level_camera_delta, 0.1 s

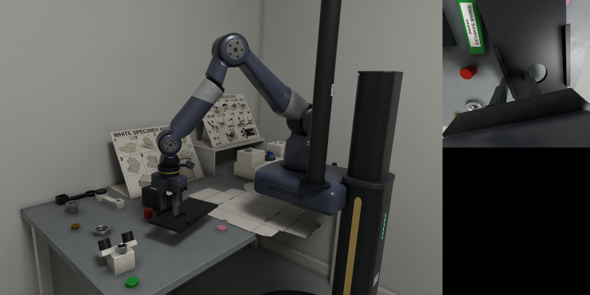R -160 421 921, -1 100 0, 88 1 -48, 37. Base. Camera 1265, 0 22 97, 100 -2 0

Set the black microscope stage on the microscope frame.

R521475537500481498463 B500500500
